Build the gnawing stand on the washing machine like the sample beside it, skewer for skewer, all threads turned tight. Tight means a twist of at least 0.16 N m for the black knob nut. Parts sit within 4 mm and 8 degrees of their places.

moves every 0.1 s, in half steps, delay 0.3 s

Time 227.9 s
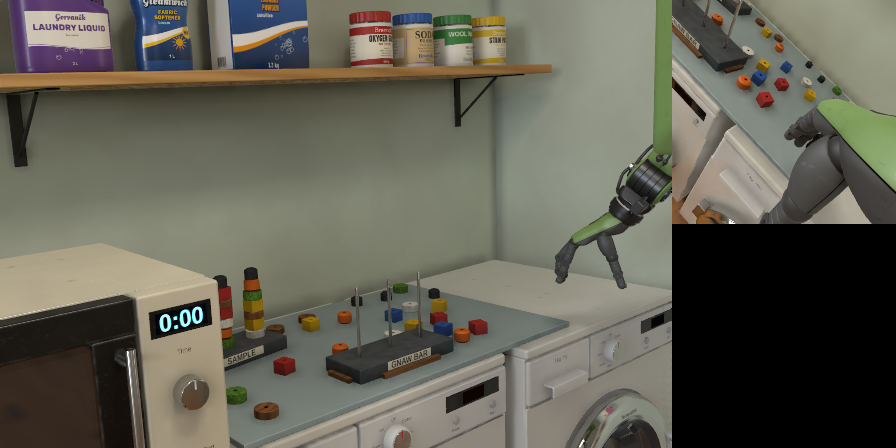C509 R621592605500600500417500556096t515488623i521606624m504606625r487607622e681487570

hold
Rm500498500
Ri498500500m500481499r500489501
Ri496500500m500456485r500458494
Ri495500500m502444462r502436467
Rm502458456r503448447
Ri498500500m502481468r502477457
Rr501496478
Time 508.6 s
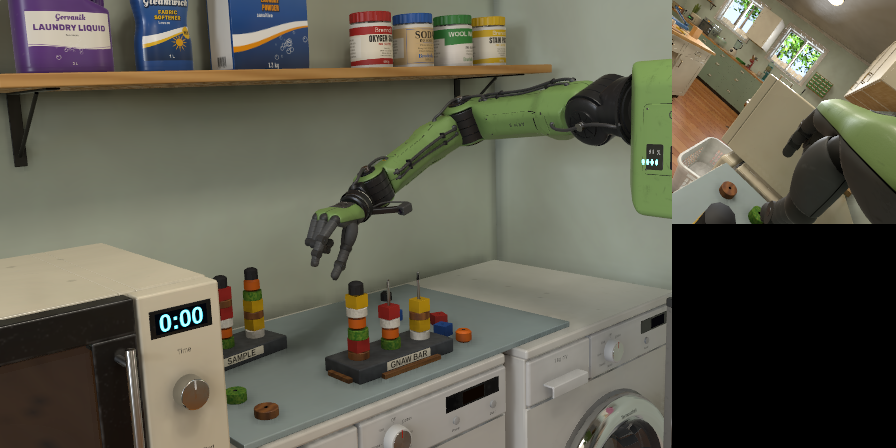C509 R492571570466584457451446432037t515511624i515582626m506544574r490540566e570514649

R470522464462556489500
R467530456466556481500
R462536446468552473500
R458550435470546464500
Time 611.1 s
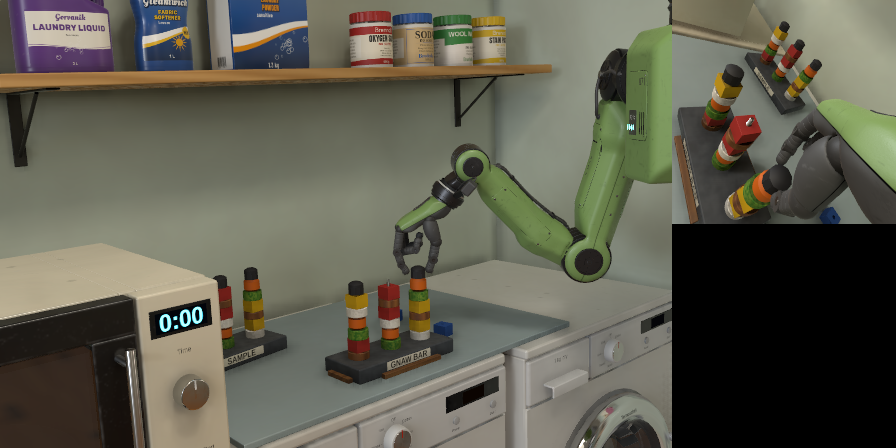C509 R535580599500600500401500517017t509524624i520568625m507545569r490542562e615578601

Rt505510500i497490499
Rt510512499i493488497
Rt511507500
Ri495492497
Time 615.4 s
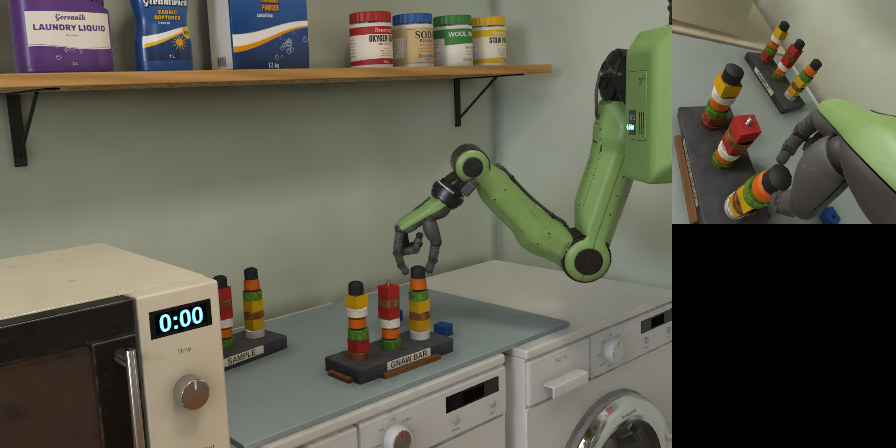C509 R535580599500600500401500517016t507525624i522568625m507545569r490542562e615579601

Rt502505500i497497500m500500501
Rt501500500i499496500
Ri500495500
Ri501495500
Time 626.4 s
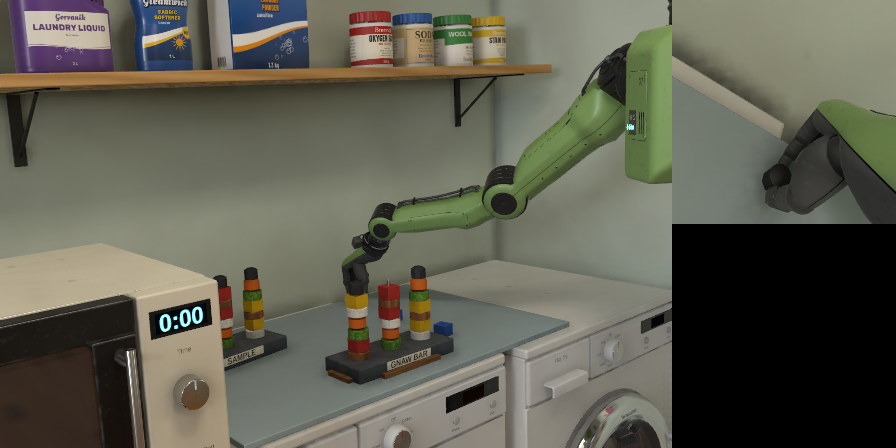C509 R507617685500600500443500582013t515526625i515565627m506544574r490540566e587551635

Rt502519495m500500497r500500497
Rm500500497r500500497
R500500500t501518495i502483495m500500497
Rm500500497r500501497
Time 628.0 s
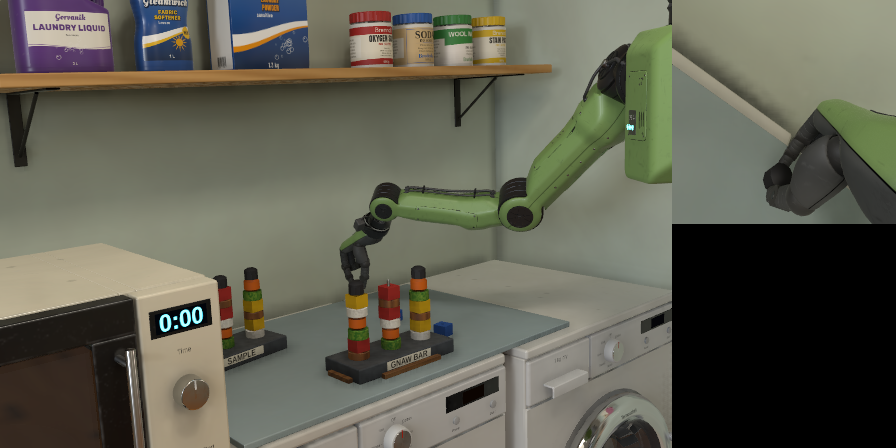C509 R508604669504600503435500576012t515528624i515564625m507545563r490543555e594558634

R512460384498466499500
R515460384498466499500
R517460385497466500500
R518460387497466500500
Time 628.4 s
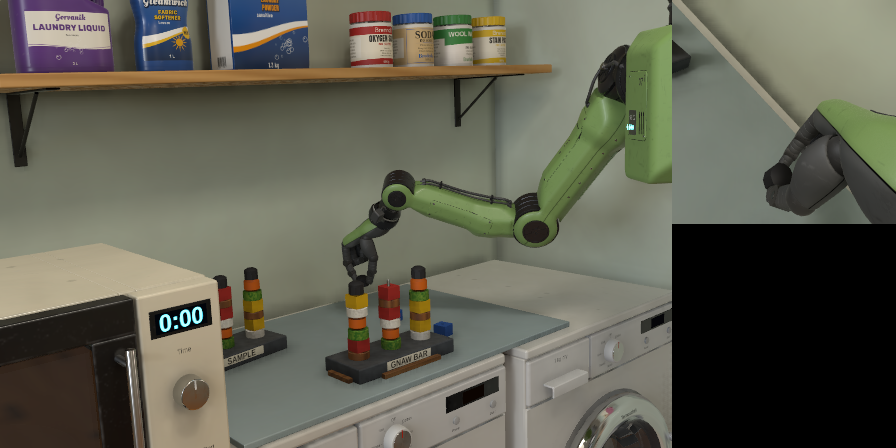C509 R510595645505600505419501558012t515528624i515564625m507545563r490543555e599565627

R520458388496466502500
R520458388494466500500
R520460394494468500500
R520464403495470503500
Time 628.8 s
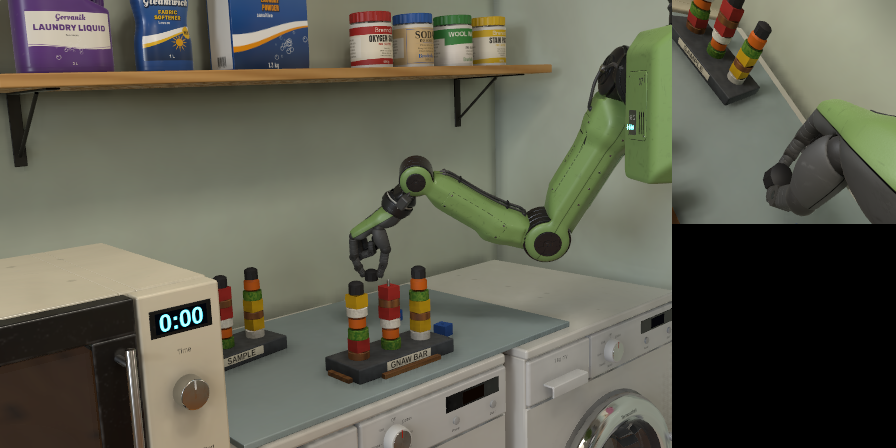C509 R514586621503600505407501536012t515528624i515564625m507545563r490543555e601570616

R517470422495474503500
R513478442496482502500
R508486462496488499500
R503494481
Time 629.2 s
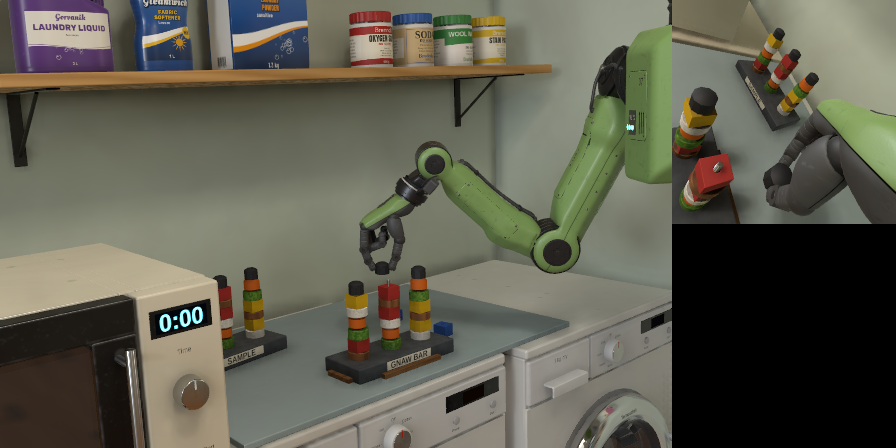C509 R519578600500600502401500513012t515528624i515564625m507545563r490543555e601573602

hold
hold
hold
R499502483500494500500
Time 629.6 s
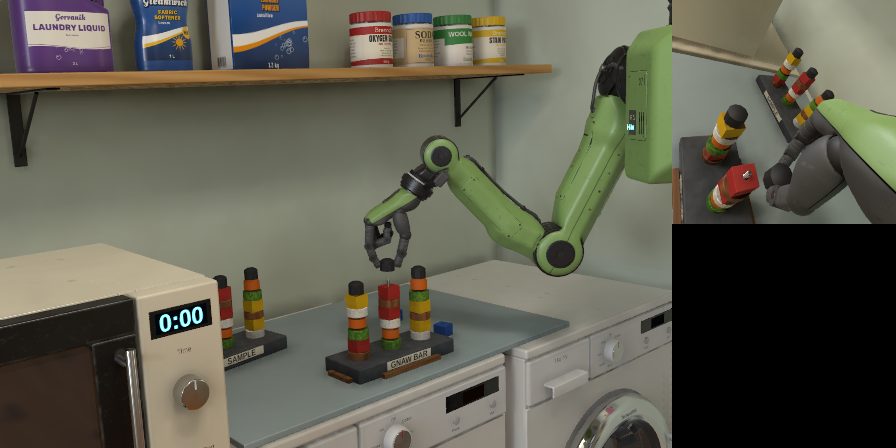C509 R521575593500600500400500506012t515528624i515564625m507545563r490543555e600574595

R498506469500486500500
R498506469500486500500
R499506473500488500500
R500506484
R501506496
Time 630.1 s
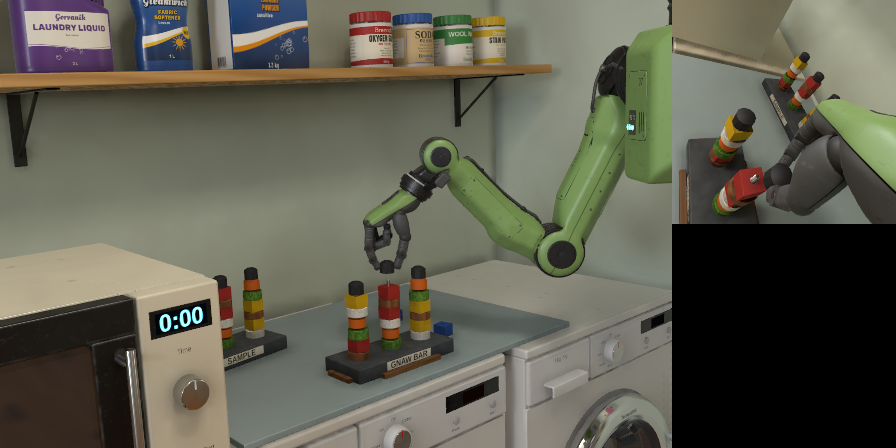C509 R520576590500600500400500501012t515528624i515564625m507545563r490543555e600574592

R500506500
R500508500
R500508500
R500508500
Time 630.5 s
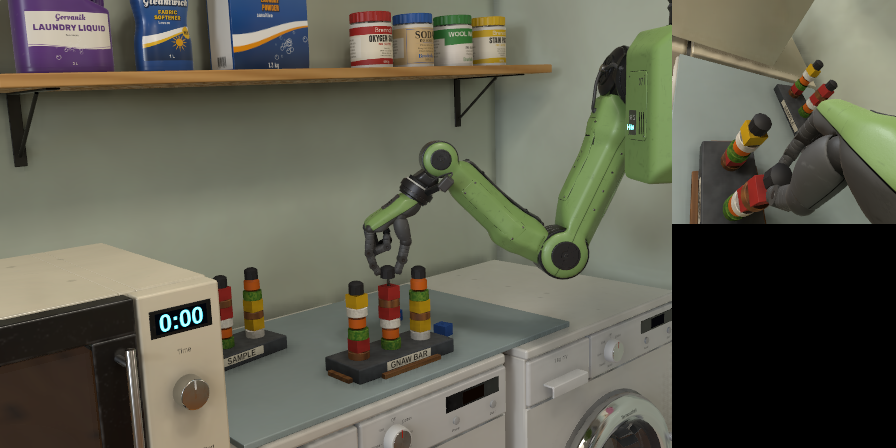C509 R520577586500600500400500495012t515528624i515564625m507545563r490543555e601574590

hold
hold
R500500500
hold
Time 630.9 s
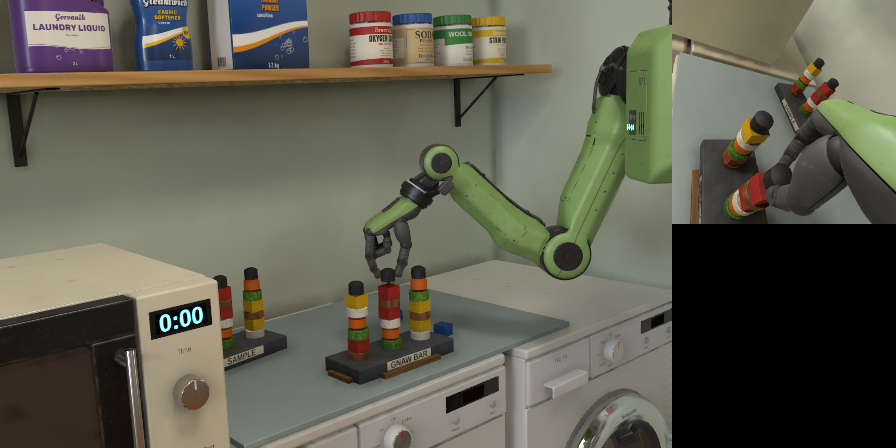C509 R520579586500600500400500495012t515528624i515564625m507545563r490543555e602574590

hold
R500504500
R501508498
hold
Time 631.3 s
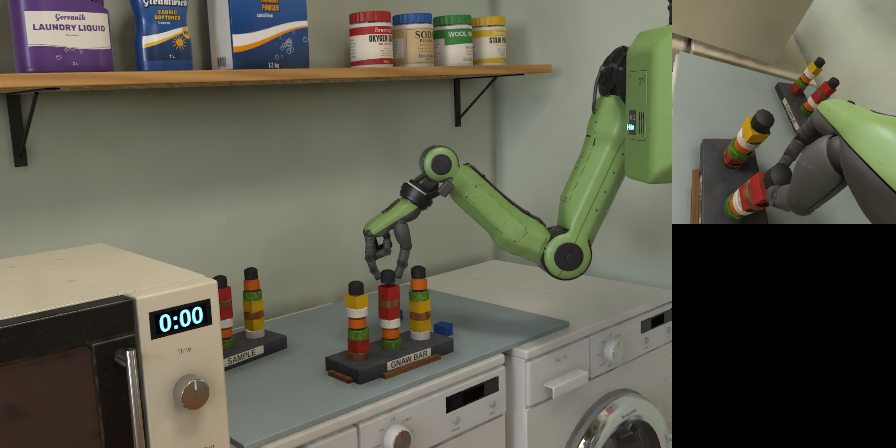C509 R520579586500600500400500495012t515528624i515564625m507545563r490543555e602574590

hold
R498502499
hold
Rt501510498i502491498m500500501
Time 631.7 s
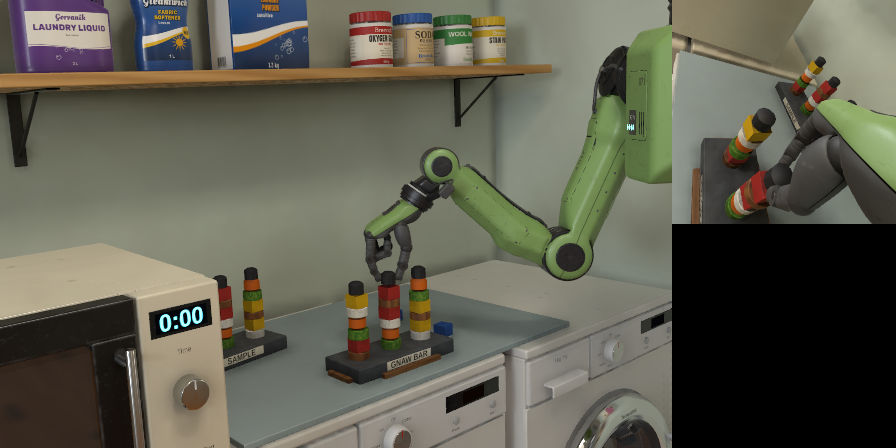C509 R520580586500600500400500495012t515528624i515564625m507545563r490543555e603575589

Rt500499500i500501500m500500502r500499502
Rt500495500i500505500m500500503
Rt496496500i504504500r500499503
Rt490500500i510500500m500500502
Rt485505500i514495500m500500502r500500502
Rt486508500i513493500
Rt494509500i506492500m500500502r500500501
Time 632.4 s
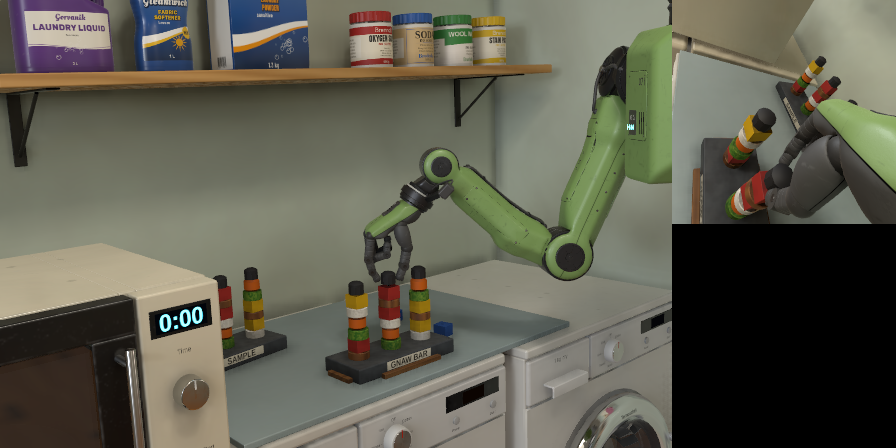C509 R520580586500600500400500495018t514524624i516568625m507545566r490542557e602575589

Rt502510499i498491498r500500501
Rt508512499i493488497
Rt511508499r500500501
Ri496493498m500500501
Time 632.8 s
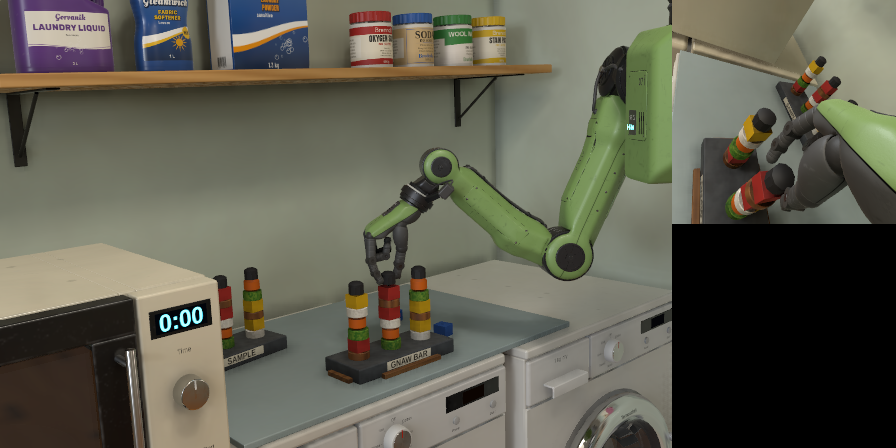C509 R520580586500600500400500495008t498530625i532562626m507545568r490542559e602575589

Rt511507499i496493497
Rt511507499i495494497
Rt512508498i494494497r500500501
Rt512509498i493494497
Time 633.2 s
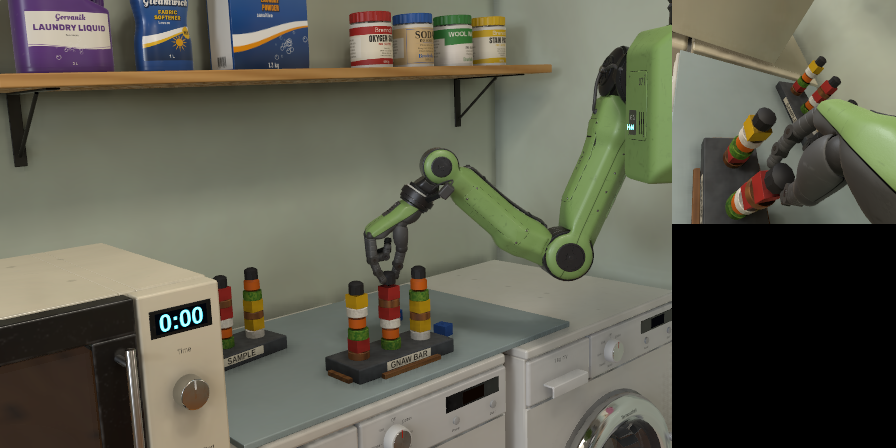C509 R520580586500600500400500495004t501533624i528558625m507545569r490542560e603575589

Rt512510497i493493497
Rt511511497i494492497
Rt510512497i496491497
Rt505500500i497501500
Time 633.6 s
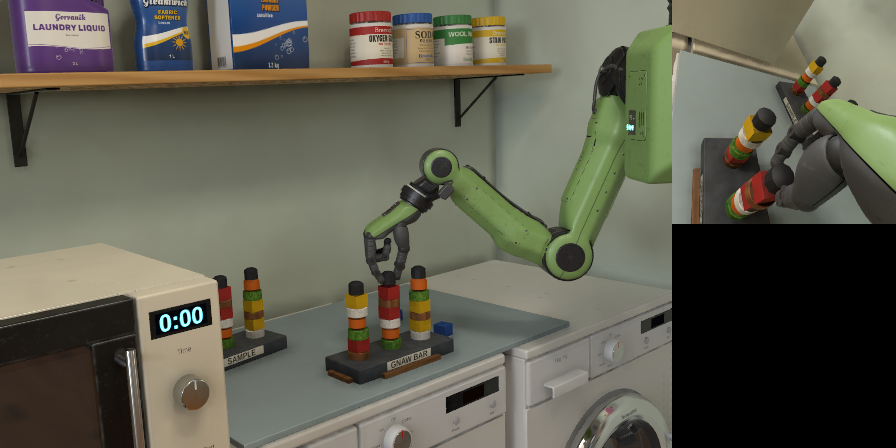C509 R520580586500600500400500495009t506529625i523561625m507545569r490542561e603575589

Rt503498499i498504500
Rt502496499i499505500
Rt499497500i502504500
Rt493499500i508501500
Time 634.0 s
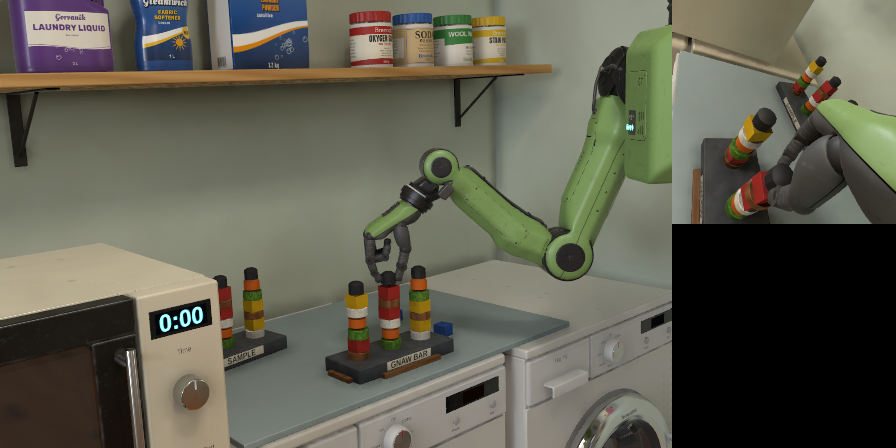C509 R520580586500600500400500495012t513527625i516563625m507545569r490542561e603575589

Rt487504500i513497500
Rt485507500i514493500
Rt490508500i508492500
Rt499509500i501491499
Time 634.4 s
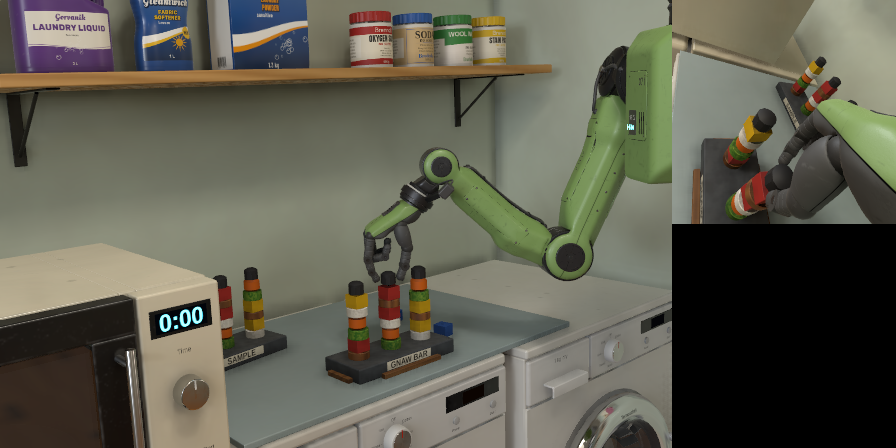C509 R520580586500600500400500495019t512523625i518568625m507545569r490542561e603575589

Rt507512499i495489497
Rt510512499i494489497
Rt510508500i495493498
Rt510507500
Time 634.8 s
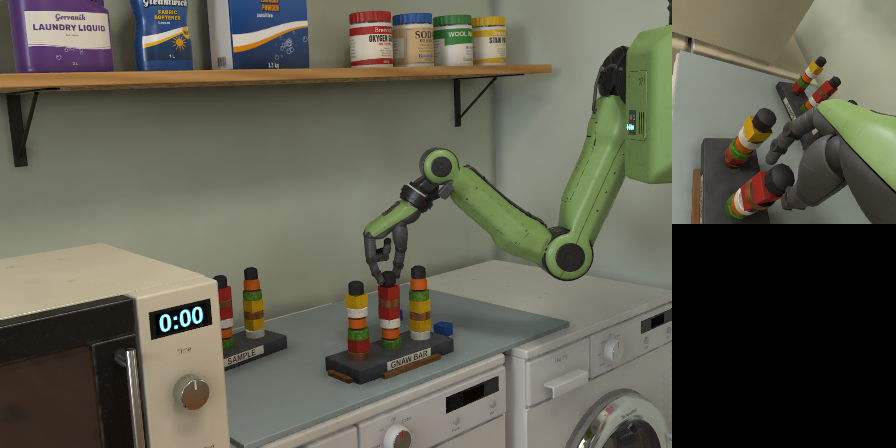C509 R520580586500600500400500495006t498531625i531560625m507545569r490542561e602575589

Rt511507499i495494497
Rt511507498i494494497
Rt512508497i493494496
Rt512509497i493493497
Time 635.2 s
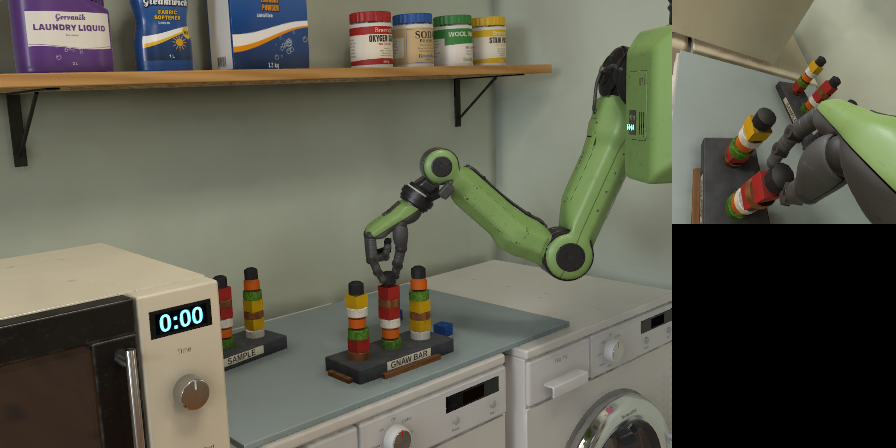C509 R520580586500600500400500495004t501532625i528558625m507545569r490542561e603575589

Rt512510497i495492497
Ri496491497
Rt509512497
Rt504499500i497503500
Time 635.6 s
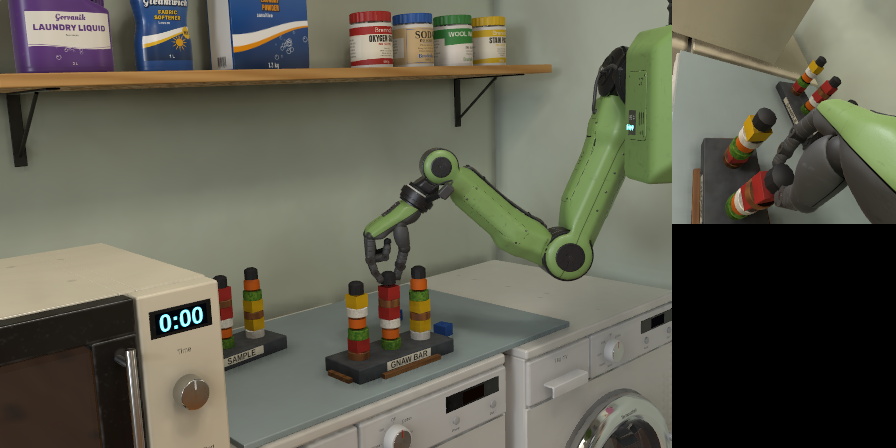C509 R520580586500600500400500495010t507528625i521562625m507545569r490542561e603575589

Rt502497499i498505500
Rt501496499i500505500
Rt496498500i505503500
Rt489502500i511499500
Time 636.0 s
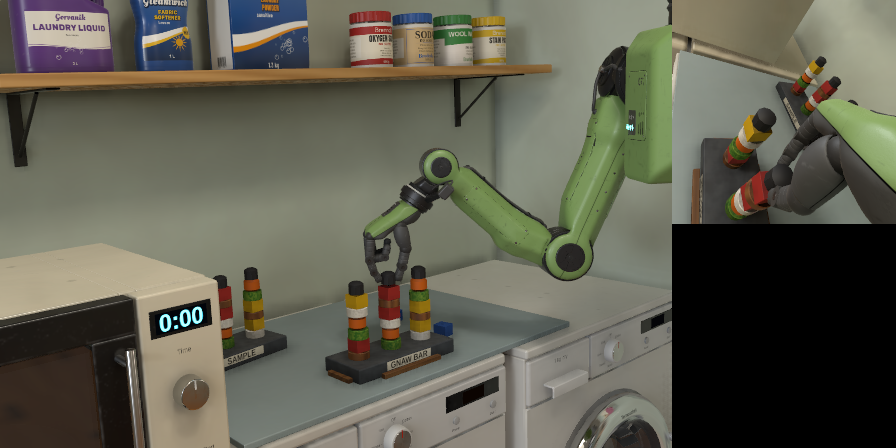C509 R520580586500600500400500495013t513527625i516563625m507545569r490542561e603575589

Rt485506500i514495500
Rt487508500i512493500
Rt495509500i504492500
Rt504511500i497490499
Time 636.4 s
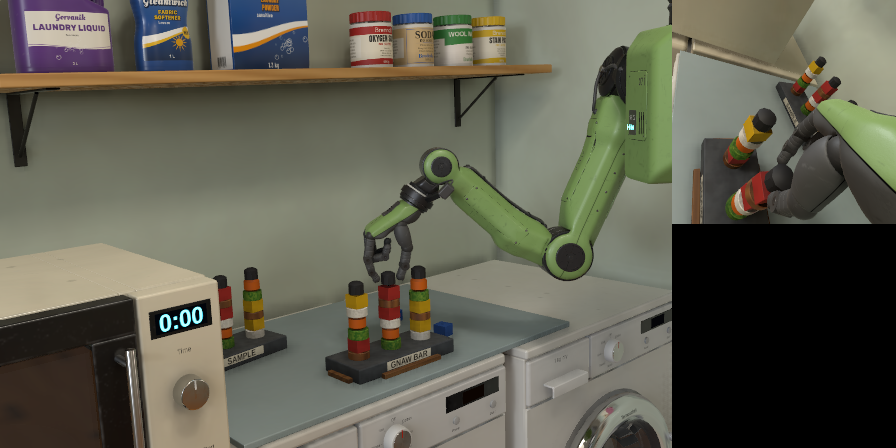C509 R520580586500600500400500495018t512523624i518568625m507545569r490542561e603575589

Rt509512499i493488497
Rt511508500
Ri495493497
Rt511507499
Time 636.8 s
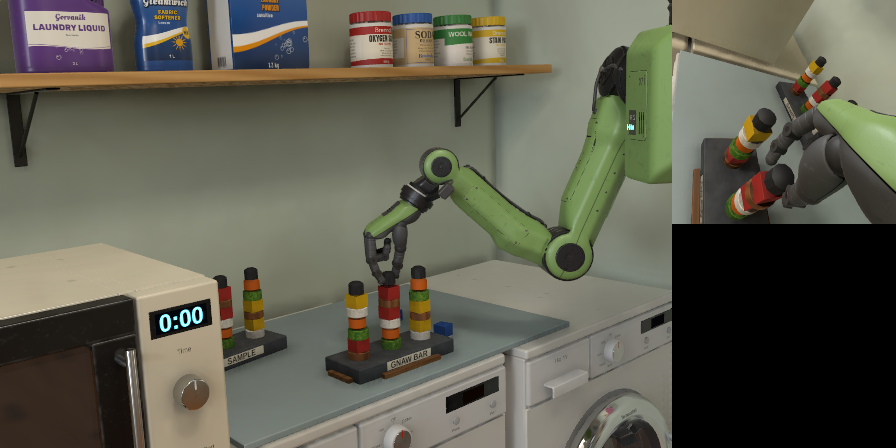C509 R520580586500600500400500495004t499533625i530559625m507545569r490542561e602575589

Rt511507498i494493497
Rt512508498i494493497
Rt512509498i493493497
Rt512510497i494492496
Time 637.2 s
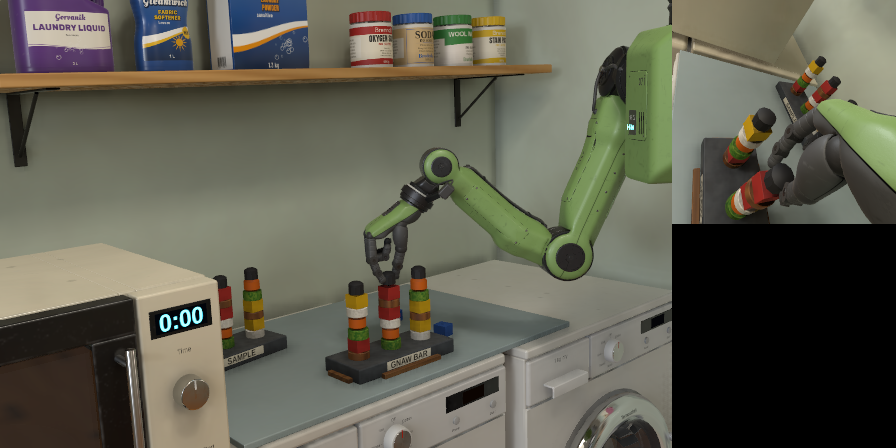C509 R520580586500600500400500495005t502532625i527559625m507545569r490542561e603575589

Rt512511497i495491497
Ri497490497
Rt505500500i497501500
Rt503498500i498504500
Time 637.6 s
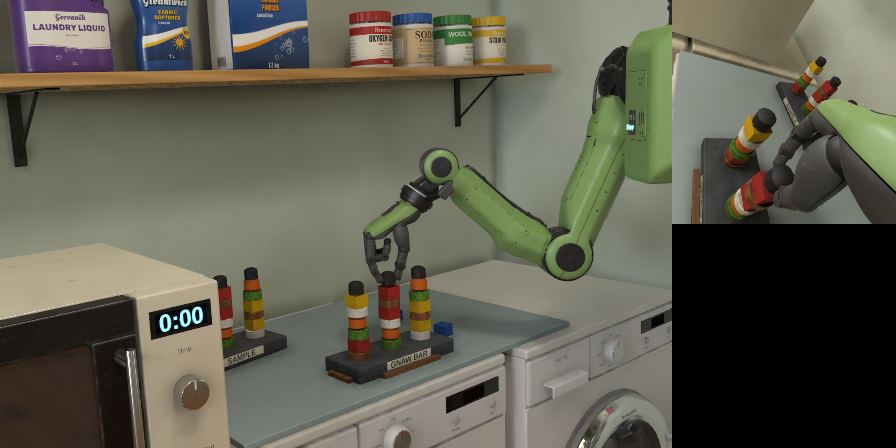C509 R520580586500600500400500495011t508528625i520562626m507545569r490542561e603575589

Rt502496500i499505500
Rt498497499i503503499
Rt492500500i509500500
Rt486504500i514496500
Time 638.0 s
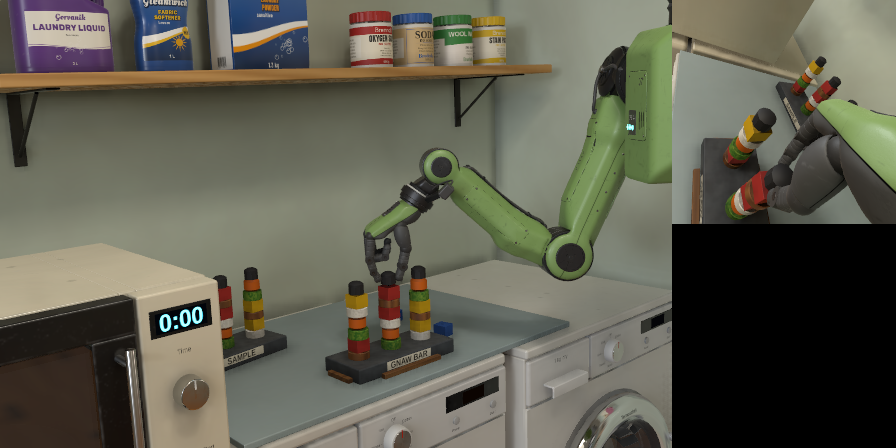C509 R520580586500600500400500495015t514526625i515565626m507545569r490542561e603575589

Rt486508500i514493500
Rt492509499i508492499
Rt501510499i500491499
Rt507511499i494489498
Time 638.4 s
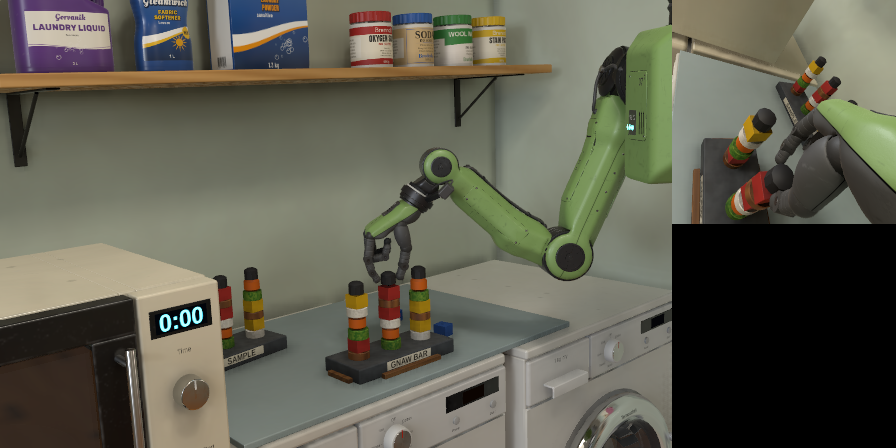C509 R520580586500600500400500495018t509524625i521568625m507545569r490542561e602575589

Rt509512499i493489497
Rt510508500i495493498
Rt510507499i495493497
Rt511507499i494493497
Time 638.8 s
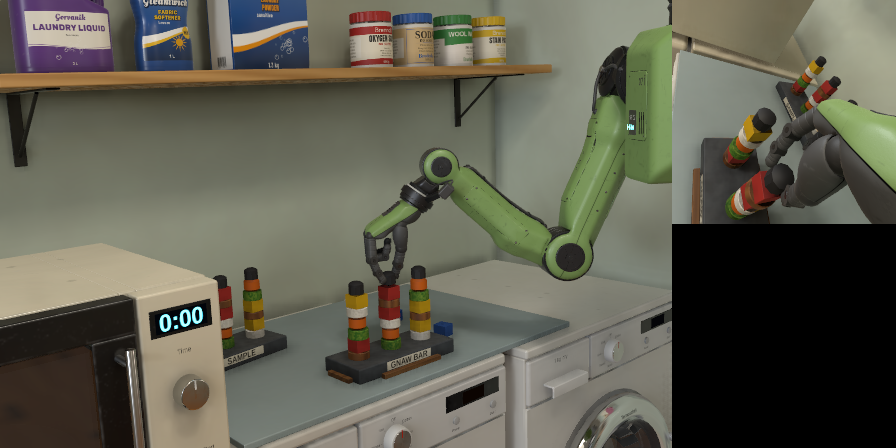C509 R520580586500600500400500495004t500533624i530557625m507545569r490542561e603575589

Rt512508498i494493497
Rt512508498i493493497
Rt513510497i494492496
Rt512511497i494492496
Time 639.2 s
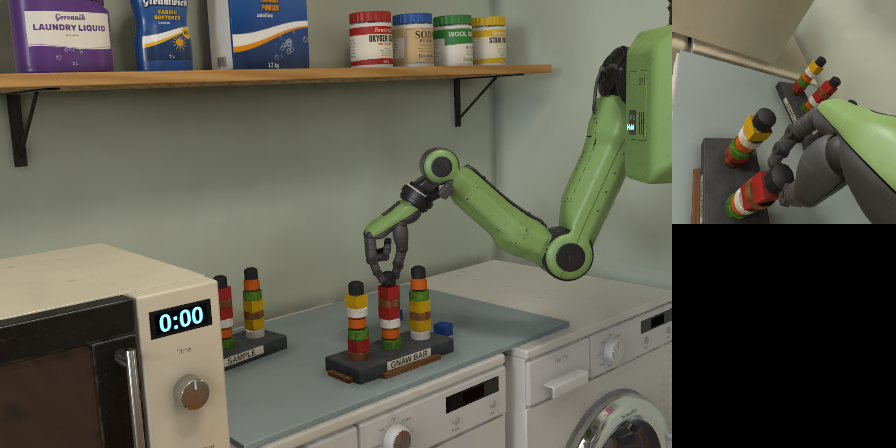C509 R520580586500600500400500495006t502531625i527559625m507545569r490542561e603575589

Rt511512497
Ri498490497
Rt504499499i498502500
Rt502496499i498505500
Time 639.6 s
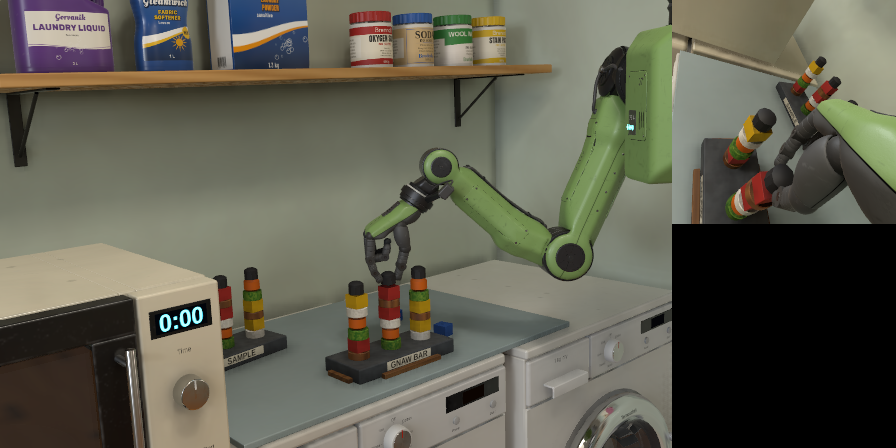C509 R520580586500600500400500495012t509527625i519563625m507545569r490542561e603575589

Rt500496499i500505500
Rt494499500i506502500
Rt488503500i512498500
Rt485507500i514493500
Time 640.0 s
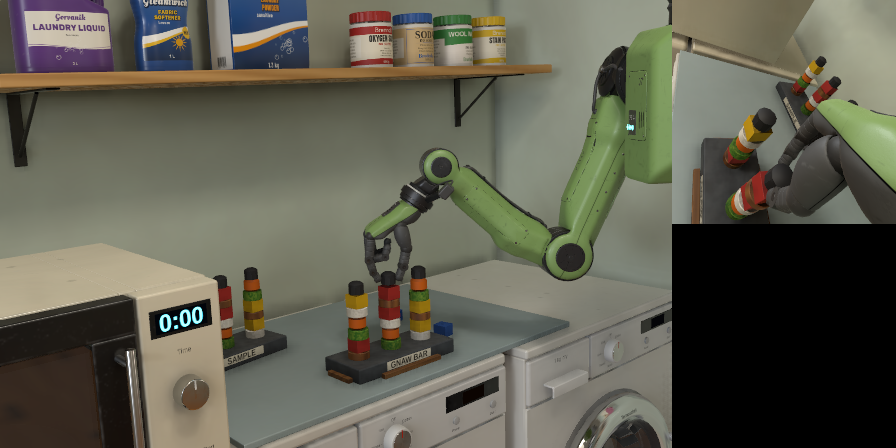C509 R520580586500600500400500495014t514526625i516565625m507545569r490542561e603575589

Rt489508500i510492500
Rt497509500i503491499
Rt505511500i496490498
Rt509512499i494489497
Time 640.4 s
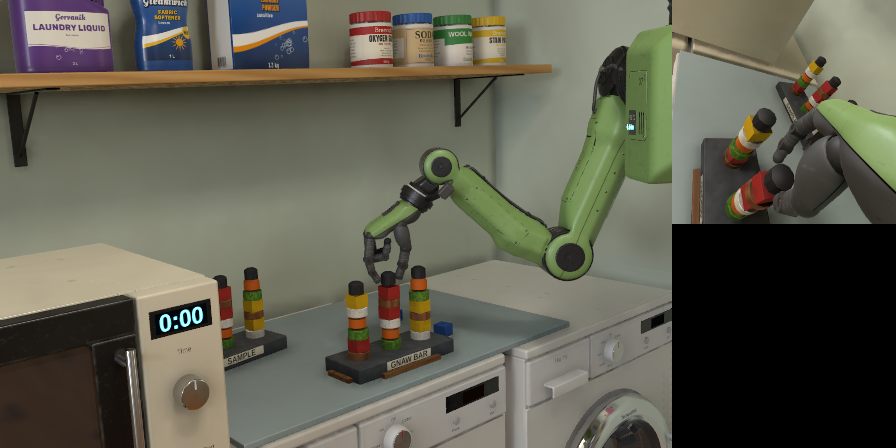C509 R520580586500600500400500495015t504526624i527566625m507545569r490542561e602575589

Rt511508500i495492498
hold
Rt511507499i495493497
Rt511507498i494493497
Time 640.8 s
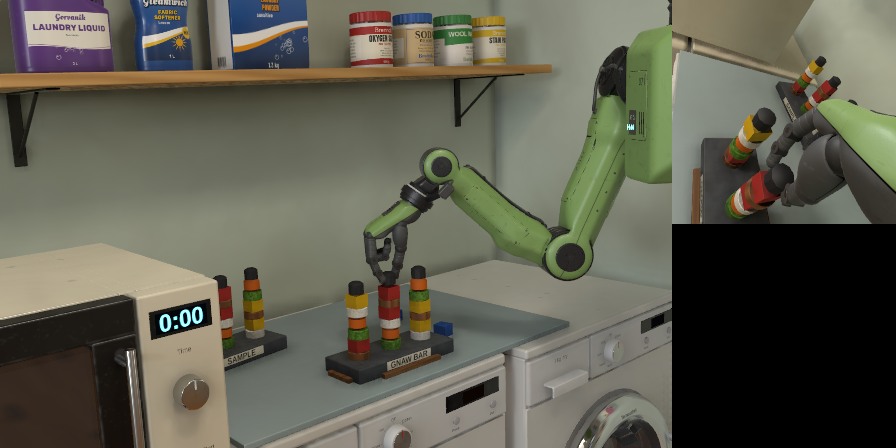C509 R520580586500600500400500495004t500533625i529558625m507545569r490542561e603575589

Rt512508498i493493497
Rt513509497i493493496
Rt513510497i494492496
Ri495491497
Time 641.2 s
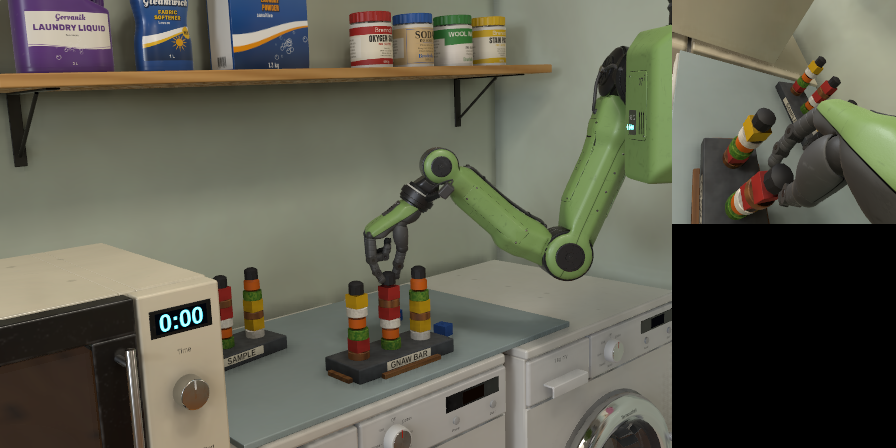C509 R520580586500600500400500495007t503531625i526560625m507545569r490542561e602575589

Rt510512497i497490497
Rt505500500i497501500
Rt503497500i498504500
Rt502496500i500505500
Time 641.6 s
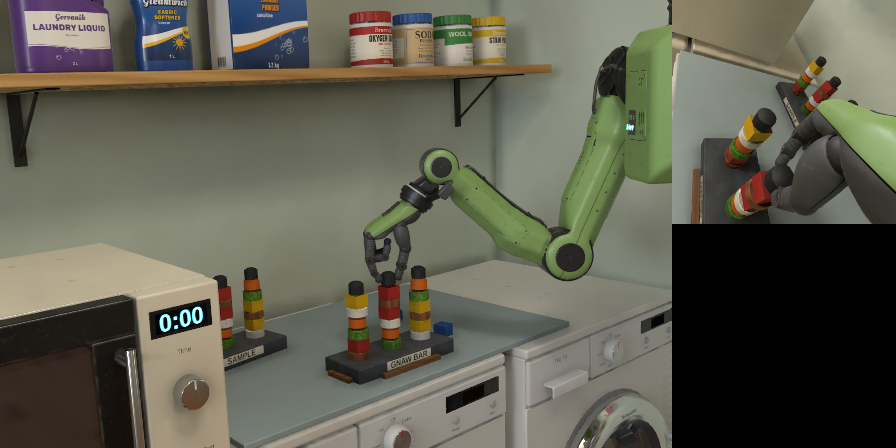C509 R520580586500600500400500495012t510527625i518563625m507545569r490542561e603575589

R500500500t497498500i504503500
Rt490501500i510500500
Rt485505500i513495500
Rt486508500i512493500
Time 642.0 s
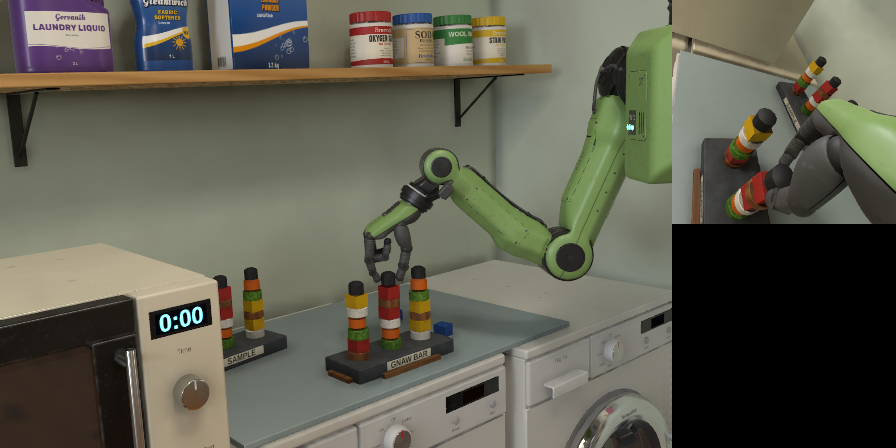C509 R520580586500600500400500495016t514525625i515566625m507545569r490542561e603575589

Rt494509499i506492499
Rt503511499i499490498
Rt509512499i494488498
Rt511508500i494491498
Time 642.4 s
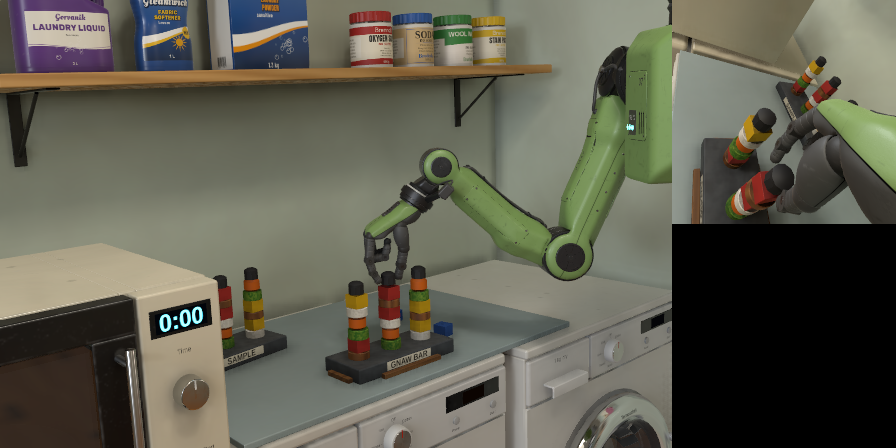C509 R520580586500600500400500495013t500527625i529564626m507545569r490542561e603575589

hold
Rt510507499i495493497
Rt511508499i495493497
Rt512508498i494493497
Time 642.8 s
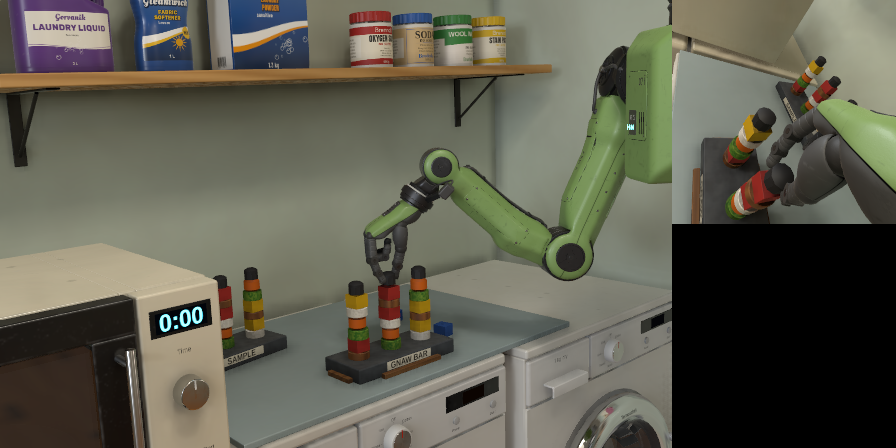C509 R520580586500600500400500495004t501533625i528558626m507545569r490542561e603575589

Rt513509497i494493496
Rt513510497i494492496
Rt512511497i494491497
Rt511512497
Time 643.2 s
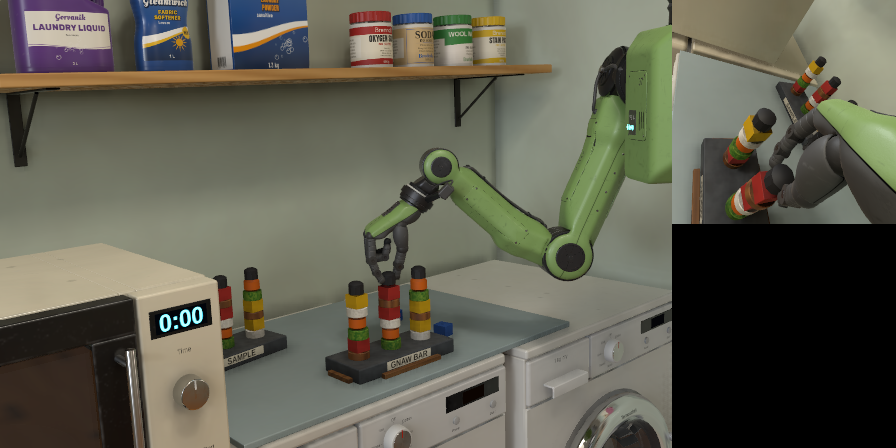C509 R520580586500600500400500495008t503530625i525560626m507545569r490542561e603575589

Rt506501500i496501500
Rt504499500i498503500
Rt502496499i499505499
Rt500497499i502503499
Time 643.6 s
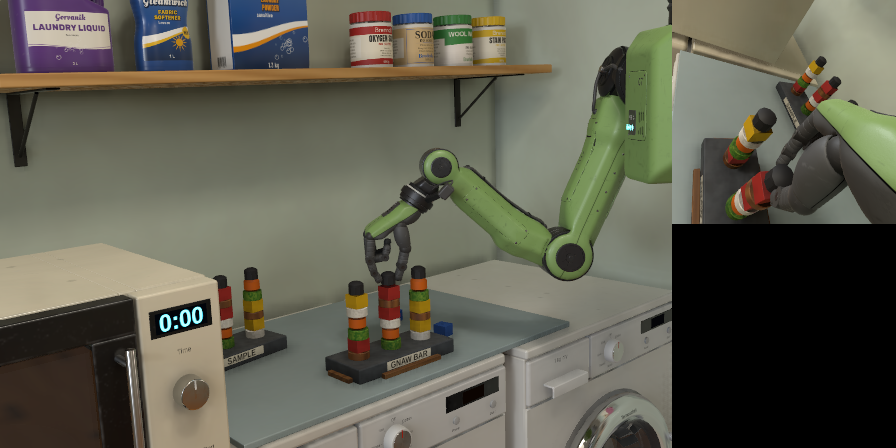C509 R520580586500600500400500495013t511527625i517564626m507545569r490542561e603575589

Rt493499500i507501500
Rt487504500i513497500
Rt485507500i514493500
Rt490509500i509492500
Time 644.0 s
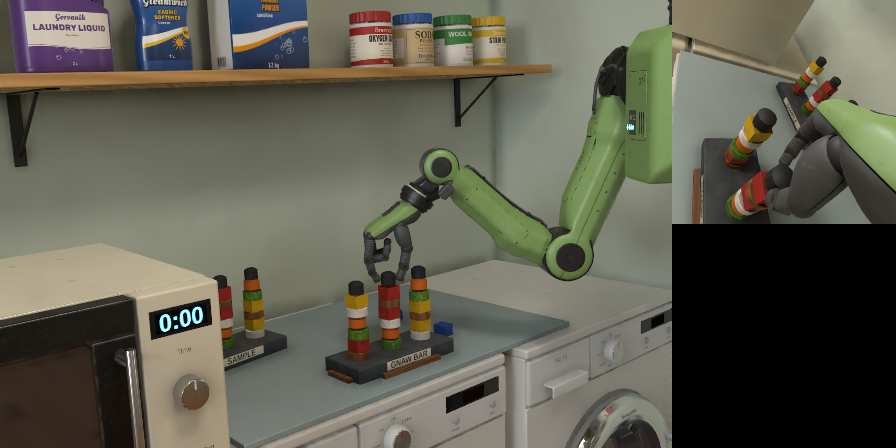C509 R520580586500600500400500495018t514524624i516568625m507545569r490542561e603575589

Rt499509500i501491499
Rt507511499i495489498
Rt509512499i493489497
Rt510508500i495493498
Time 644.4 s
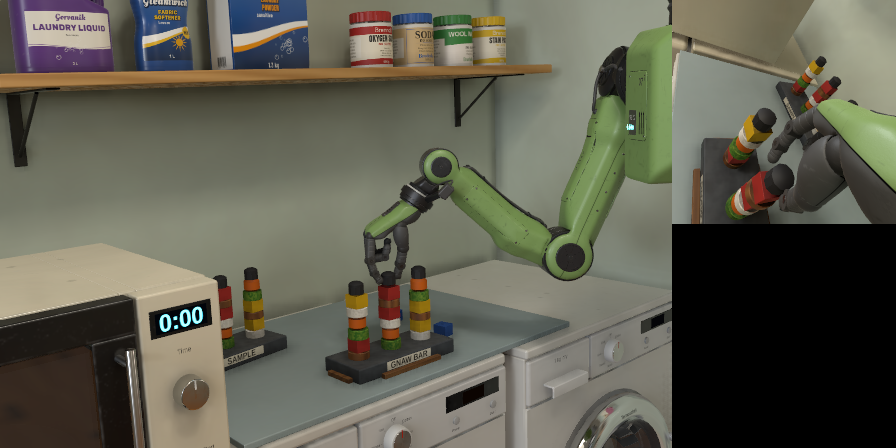C509 R520580586500600500400500495010t499529625i531562625m507545569r490542561e603575589

Rt510507499
Rt511507499i495493497
Rt512507498i494493497
Rt512508498i493493497
